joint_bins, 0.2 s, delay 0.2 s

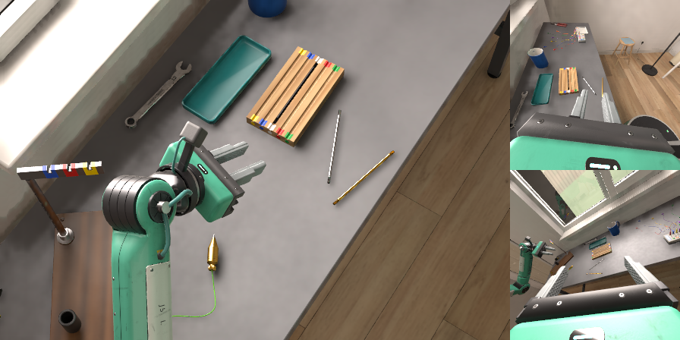R joints 28 34 -2 109 -95 74 -9, 624 -237 364, 46 81 -36, 72 -58 -38, 110. L joints 11 38 7 113 -97 79 -44, 559 303 266, 45 -72 -53, -87 -49 -7, 28. Torso joints 735. Camera -7 352 1335, 46 -5 -89, -19 -98 -4

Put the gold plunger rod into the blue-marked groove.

128 128 128 128 128 128 128 255 123 119 115 123 113 116 126 65 128
